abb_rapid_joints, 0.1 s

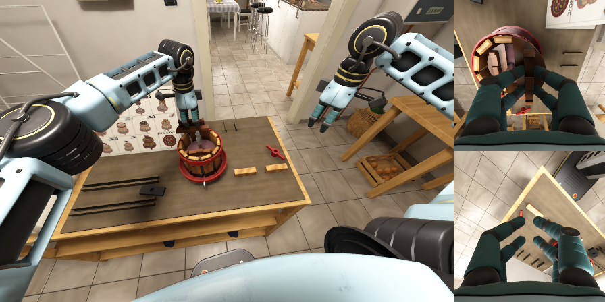R joints 109 82 -90 111 -80 107 87, 399 -384 1149, 0 0 -100, -55 84 0, 12, tips 19 -14 131, 19 14 131, -19 14 131, -19 -15 131. L joints 97 -2 -93 45 -85 91 40, 583 -3 1087, 4 0 -100, 99 -12 4, 8, tips 19 12 130, 19 -12 131, -19 -12 131, -19 12 131. Torso joints 770. Base. Camera 127 -22 1463, 60 -15 -79, -25 -97 0
T_ROB_R: MoveAbsJ [109.2,82.2,-89.9,111.3,-80.4,106.8,87.1], vmax, fine, tool0;
T_ROB_R: g_MoveTo 11.5;
T_ROB_R: Set_thumb [18.9,-13.9,131.3];
T_ROB_R: Set_index [18.6,13.9,131.0];
T_ROB_R: Set_middle [-18.6,14.3,131.1];
T_ROB_R: Set_ring [-18.6,-14.5,131.3];
T_ROB_L: MoveAbsJ [97.1,-1.6,-92.9,44.8,-84.7,91.1,39.6], vmax, fine, tool0;
T_ROB_L: g_MoveTo 7.9;
T_ROB_L: Set_thumb [18.6,11.7,130.4];
T_ROB_L: Set_index [18.6,-12.5,130.9];
T_ROB_L: Set_middle [-18.6,-12.0,130.9];
T_ROB_L: Set_ring [-18.6,12.2,130.6];
Set_torso [770.0];
Set_base [0.0,0.0,0.0];

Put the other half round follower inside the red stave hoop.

T_ROB_R: MoveAbsJ [109.2,82.1,-89.9,111.3,-80.3,106.7,87.2], vmax, fine, tool0;
T_ROB_R: Set_thumb [18.9,-13.6,131.5];
T_ROB_R: Set_index [18.6,14.2,131.2];
T_ROB_R: Set_middle [-18.6,14.4,131.1];
T_ROB_R: Set_ring [-18.6,-14.0,131.1];
T_ROB_L: MoveAbsJ [96.0,-3.6,-93.3,44.5,-85.4,89.3,40.9], vmax, fine, tool0;
T_ROB_L: g_MoveTo 0.0;
T_ROB_L: Set_thumb [18.6,-3.3,123.6];
T_ROB_L: Set_index [18.6,11.6,118.6];
T_ROB_L: Set_middle [-18.6,11.9,118.2];
T_ROB_L: Set_ring [-18.6,-10.1,119.0];
Set_base [0.0,0.1,0.0];
